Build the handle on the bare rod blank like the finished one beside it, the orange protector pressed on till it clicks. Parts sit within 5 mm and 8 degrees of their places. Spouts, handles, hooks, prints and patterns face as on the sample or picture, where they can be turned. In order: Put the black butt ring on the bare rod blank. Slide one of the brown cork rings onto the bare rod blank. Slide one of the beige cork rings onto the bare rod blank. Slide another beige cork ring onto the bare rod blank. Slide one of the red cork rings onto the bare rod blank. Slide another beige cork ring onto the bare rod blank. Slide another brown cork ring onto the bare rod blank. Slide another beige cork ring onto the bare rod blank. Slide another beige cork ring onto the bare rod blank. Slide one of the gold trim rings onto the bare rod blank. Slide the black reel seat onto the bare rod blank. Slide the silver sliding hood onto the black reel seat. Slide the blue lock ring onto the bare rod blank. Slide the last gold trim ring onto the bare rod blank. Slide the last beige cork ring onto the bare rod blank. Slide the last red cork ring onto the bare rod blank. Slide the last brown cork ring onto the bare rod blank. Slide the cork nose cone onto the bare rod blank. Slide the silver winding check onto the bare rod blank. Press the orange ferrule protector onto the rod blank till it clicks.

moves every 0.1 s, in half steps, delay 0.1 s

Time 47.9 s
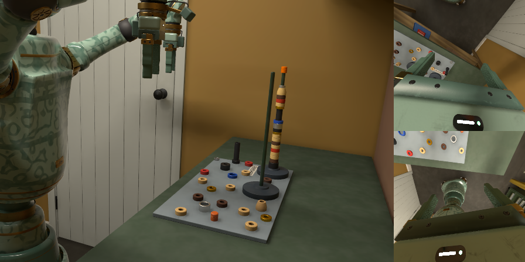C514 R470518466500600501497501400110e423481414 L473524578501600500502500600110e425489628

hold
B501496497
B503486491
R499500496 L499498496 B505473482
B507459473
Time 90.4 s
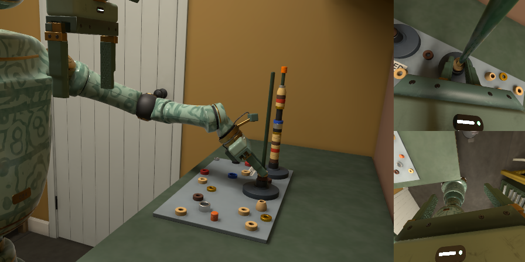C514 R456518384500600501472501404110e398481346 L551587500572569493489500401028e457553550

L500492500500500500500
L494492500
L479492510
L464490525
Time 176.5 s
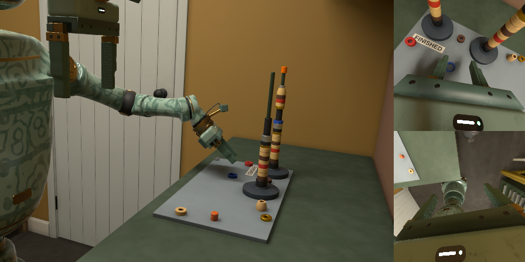C514 R456518385500600501472501404110e398481346 L531586526573568492489501401050e436554574

L497520518500498500500
L498506507
hold
hold
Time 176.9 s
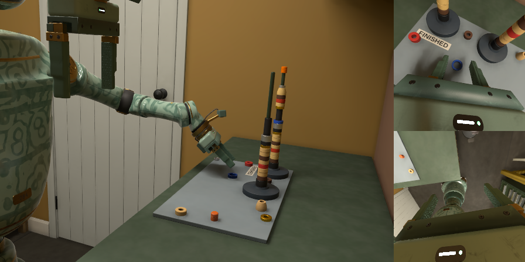C514 R456518385500600501472501404110e398481346 L531590529573568493489501401050e433554576

hold
L506512498
L512524498
L510534499
L504536499
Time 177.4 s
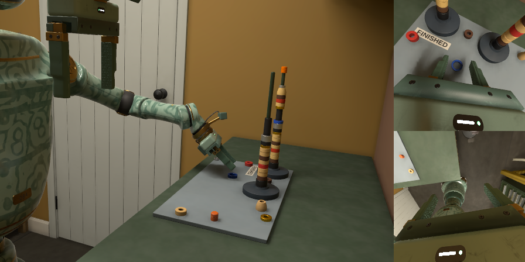C514 R456518385500600501472501404110e398481346 L532593529573568493489501401050e433555575

L500532500
L498522501
hold
hold
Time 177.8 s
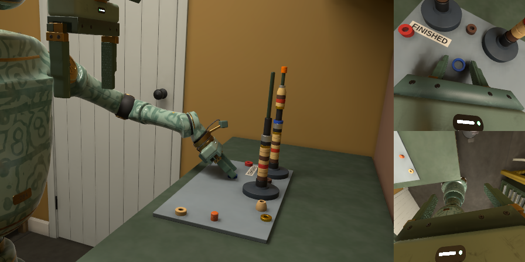C514 R456518385500600501472501404110e398481346 L533599529573568493489501401050e433558574

L500500500
L500500500500500500470
hold
hold
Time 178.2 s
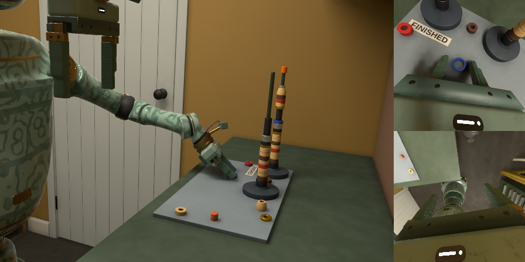C514 R456518385500600501472501404110e398481346 L533600529573568493489501401044e433558574

hold
L499484498
L500462494
L504434486
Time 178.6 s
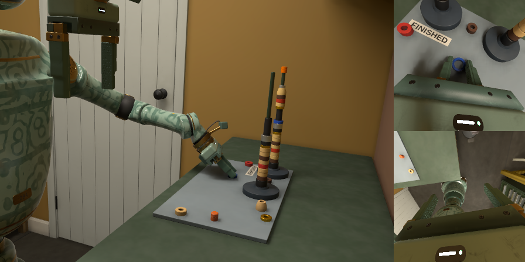C514 R456518385500600501472501404110e398481346 L533599529573568493489501401031e433558574

L506408476
L507392471
L508388467e534484482
L509390464e541486474
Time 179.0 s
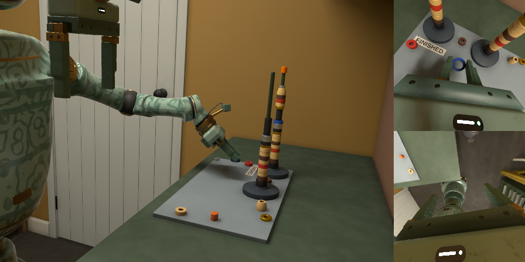C514 R456518385500600500472501404110e398481346 L534582525573568493490501401031e438553573

L510388463e547480468
L510386463e550476463
L510388463
L509390464
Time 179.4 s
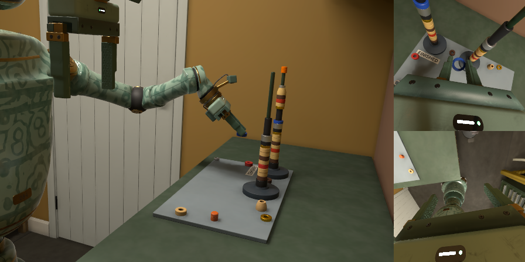C514 R456518385500600500472501404110e398481346 L536559517573568493490500401030e447549567

L510388463
L510388463
L510390463
L510390463500500497500
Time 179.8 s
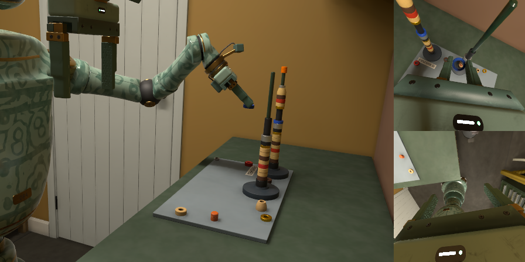C514 R456518385500600500472501404110e398481346 L538536510573568493490500401030e458540556

L512392464
L510404468
L508424478
L505452488
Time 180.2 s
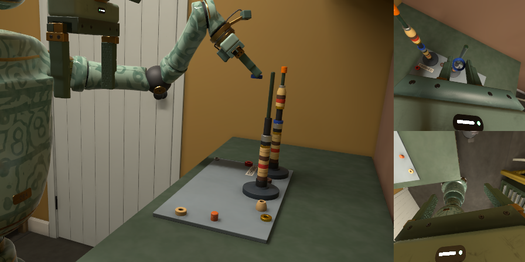C514 R456518384500600500472501404110e398481346 L540514502573568493490500401030e466527545

L503478495
L500494500
hold
hold
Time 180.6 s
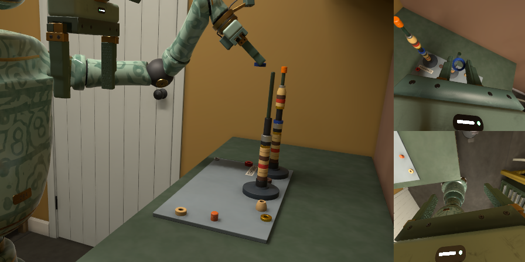C514 R456518385500600501472501404110e398481346 L541508501573568493490500401030e467523541

hold
L521502498
L543504495501500502500
L547508494
L536514496500500500500
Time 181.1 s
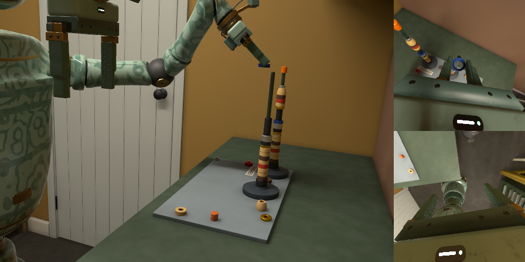C514 R456518385500600500472501404110e398481346 L545509500573568493490500401030e468522538

L520528499
L506548500
L500574500
L498590501
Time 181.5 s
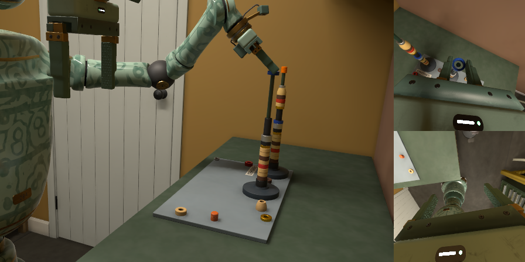C514 R456518385500600501472501404110e398481346 L551515500573568493490500401030e469525537

L498598501
L498596501e483562520
L499578498
L497560500
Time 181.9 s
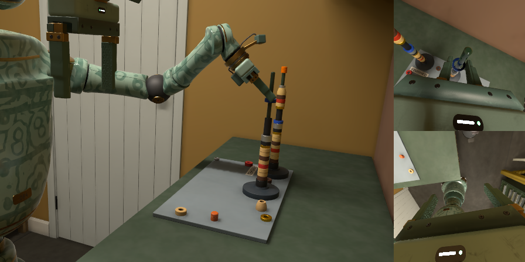C514 R456518385500600501472501404110e398481346 L551537500573568493490501401030e465540543

L498536501
L498522501
hold
hold
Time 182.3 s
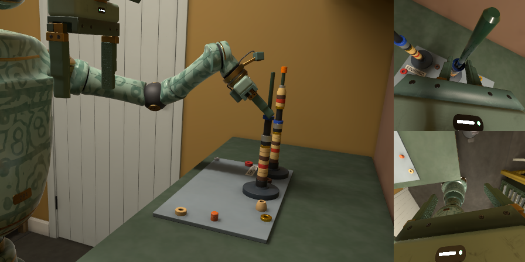C514 R456518385500600501472501404110e398481346 L551544500573568493490500401030e464543544

hold
hold
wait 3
L497508500
L497522500
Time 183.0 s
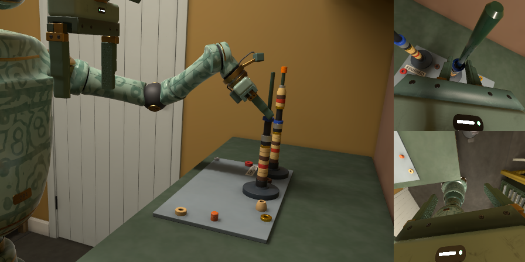C514 R456518385500600501472501404110e398481346 L551544500573568493490501401030e464543544

L500540500
L500550500
L500546500
L498534501
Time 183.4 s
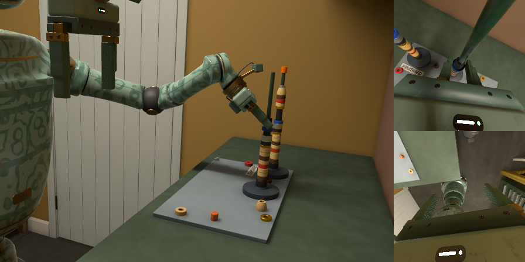C514 R456518385500600501472501404110e398481346 L551554499573568493490501401030e462547546

L498518501
L498512501500500503500
hold
hold
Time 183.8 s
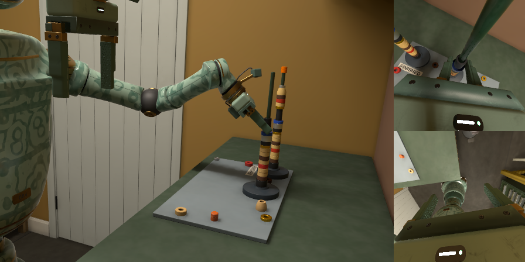C514 R456518384500600501472501404110e398481346 L551555499573568492490500401030e461548546

L503518500501500504500
L503524500502500506500
hold
hold
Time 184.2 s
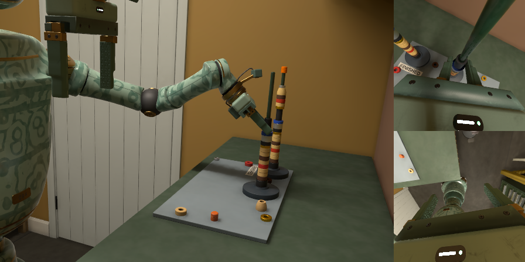C514 R456518384501600501472501404110e398481346 L551555499573568493490500401030e461548546

hold
hold
L501508502500500503517
L500500500
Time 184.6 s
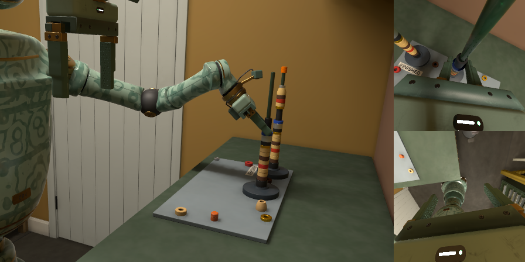C514 R456518384500600501472501404110e398481346 L551556499572569493490501401032e461548546

L500490500
L492490499
L475498498500498500500
L458506496500496500500
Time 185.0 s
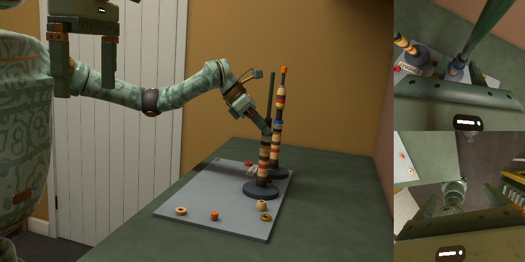C514 R456518384500600501472501404110e398481346 L550556499572569493490500401047e461548546

L447522484500490500500
L447540469500486500500
L460556447500486500500
L478566430500486500500
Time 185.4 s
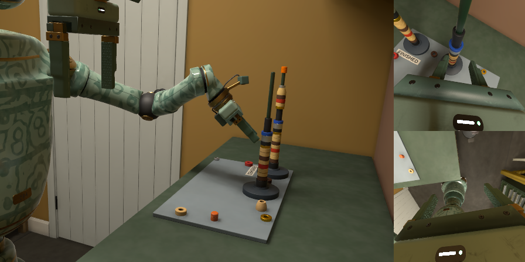C514 R456518385500600501472501404110e398481346 L540561495573569498497500400047e459552548

L493568420500488500500
L504564418502492499500
L510562416500494497500
L518558416
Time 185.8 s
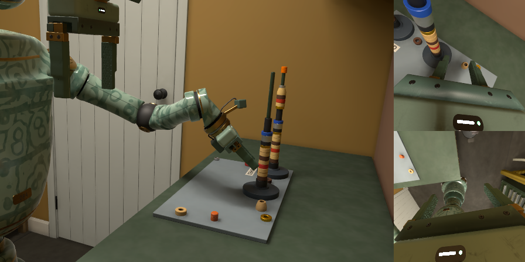C514 R456518384500600500472501404110e398481346 L540576478573569504505501400047e460558535

L522554418499498498500
L524550423
L519542439
L513530460500500497500
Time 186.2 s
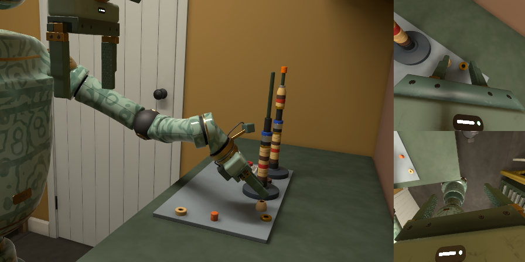C514 R456518384500600500472501404110e398481346 L544587462573568505507500400047e462561519

L507516481
L503504495500500500500
L500498500
hold
